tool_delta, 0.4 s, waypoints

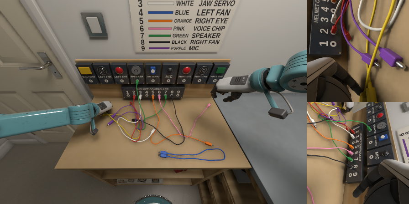R 271 298 313, 24 91 34, -82 0 57, 12, tips 15 28 124, 16 66 125, 6 43 74. L -286 479 394, -47 79 40, -65 0 -76, 11, tips 15 -28 124, 16 -66 125, 6 -43 74. Base. Head 0 46. Camera 493, 0 72 70, 100 0 0

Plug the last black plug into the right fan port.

R500500500500500500499t499500499i500500500m500500500 L500500500500500500495t500496500i500503500m500500500 B500500500 E501500
